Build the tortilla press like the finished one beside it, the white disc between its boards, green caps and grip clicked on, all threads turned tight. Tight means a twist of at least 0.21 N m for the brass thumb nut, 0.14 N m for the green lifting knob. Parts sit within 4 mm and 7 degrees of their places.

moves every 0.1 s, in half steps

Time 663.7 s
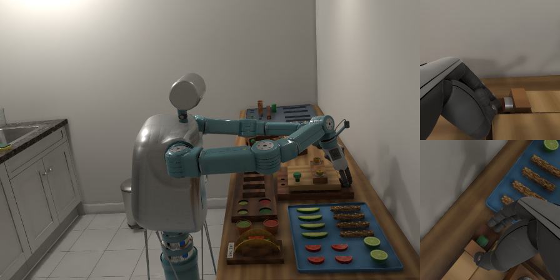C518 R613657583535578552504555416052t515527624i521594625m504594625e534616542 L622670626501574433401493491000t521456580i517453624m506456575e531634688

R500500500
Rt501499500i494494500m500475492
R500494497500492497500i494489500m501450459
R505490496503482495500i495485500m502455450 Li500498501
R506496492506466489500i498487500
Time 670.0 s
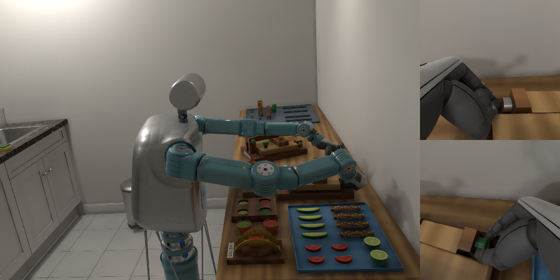C518 R615670581482564575589543485007t516531624i515562625m507544565e530632533 L622670626501574433401493491000t521456580i518452625m506456575e531634688

Ri501494498
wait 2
Rt500503499i500497499
Rt500501500i500500501
Rt500499500i500501500
Rt500498500i500502500
Rt500497500i500502500
Rt500496500i500503500
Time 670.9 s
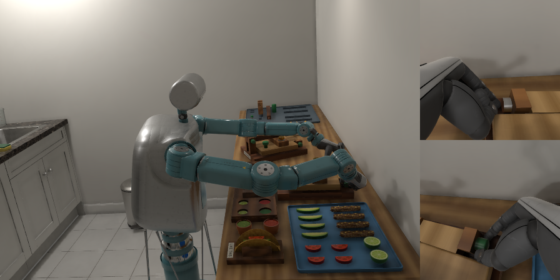C518 R615670581481564575589544485009t516530624i516564625m507544564e530632533 L622670626501574433401493491000t521456580i518452625m506456575e531634688

Rt500495500i500503500
Ri500504500
Rt500494500
Rt500494501i499504500
Rt500493501
hold
Rt499493501i499504501
Rt499492501
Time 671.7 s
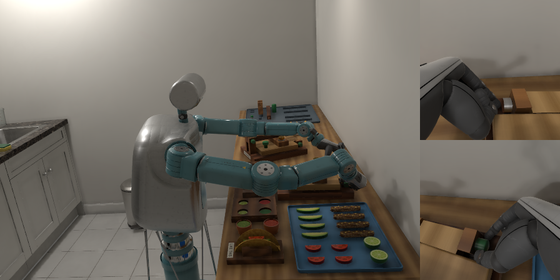C518 R615670581482564575589543485012t516528624i515566625m507544564e531632533 L622670626501574433401493491000t521456580i518452625m506456575e531634688

hold
R504492499t499491502 L501492507
R510474496 L503476521
R512448495 L494454527504500499500
R507422496t500498500i500499500m500500501 L472434517510502499500
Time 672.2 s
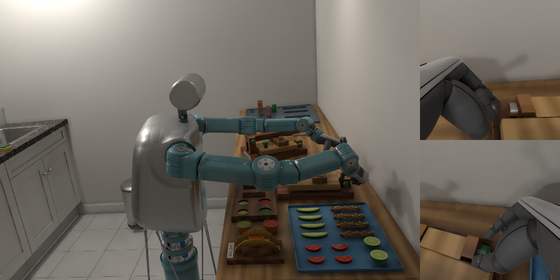C518 R617663580481564575589544485021t515520625i515569626m507544564e532629536 L621663630501575434401493491000t521456580i518452625m506456575e531632691

R496422495500506500500t500504499i500498500m500499505 L458426507516502500500
R476442497500518500500t500506499m500500506 L456432501517502501500e495452539
R462460496500526500500m500500503 L458438497516502500500e497452530
R451474498500532500500m500500502 L452440494518504500500
R439488500500540500500m499500502 L439438495521504500500
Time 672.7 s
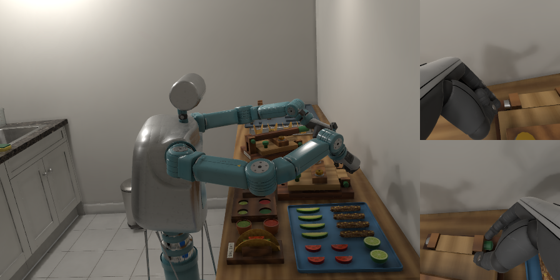C518 R609650580498564576584543466015t515526624i515568626m507543570e526625521 L609646630501585447400496492000t521456580i518452625m506456575e530621701

R433498503501542502500 L425444494527504500500
R443500502503534500500m500500502 L410466491534506499500
R464500502503522500500m500500502 L400486489538506501500
R483500502501510502500m500500502 L394498489540506500500e494456502
Rm500500502 L393500487540508500500e495454497
